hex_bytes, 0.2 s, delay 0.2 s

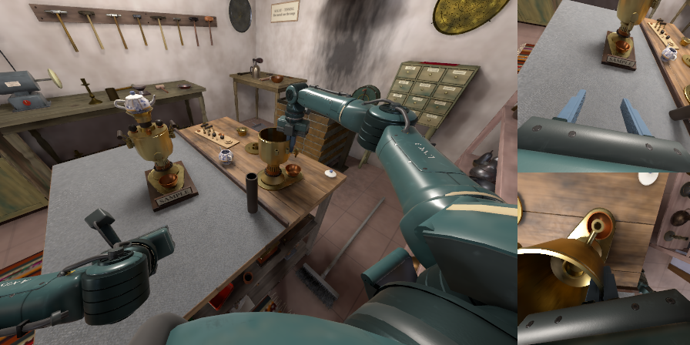R 126 355 608, 0 100 1, 86 1 -50, 3. L -259 369 222, -41 61 67, 85 0 53, 63. Base. Head -27 38. Camera 549, 0 62 79, 100 0 0

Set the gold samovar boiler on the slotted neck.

7FD7FD83D800800800FFF8008008008008008006CE800800800800800
